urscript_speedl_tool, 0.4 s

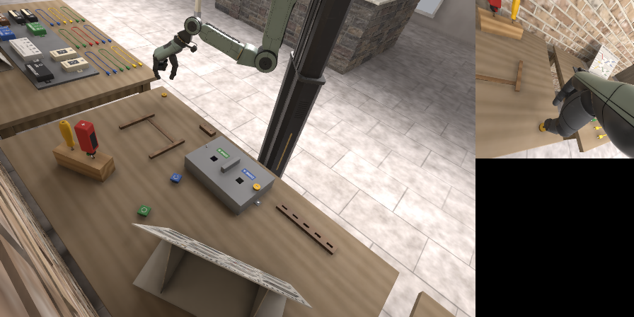R -225 698 1164, -1 100 -1, -96 -1 -27, 22, tips 19 28 149, 20 85 150, 8 53 90, -13 49 79. Base. Camera 835, 12 71 70, 99 -17 0

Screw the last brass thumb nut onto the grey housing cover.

speedl(in_tool([-0.078, 0.005, 0.162, 0.01, 0.00, -0.04]), a=5)
rq_move(206)
set_thumb([0.000, 0.000, 0.000])
set_index([0.000, 0.000, 0.000])
set_middle([0.000, 0.000, 0.000])
set_ring([0.000, 0.000, 0.000])
set_base([0.000, 0.000, 0.000])
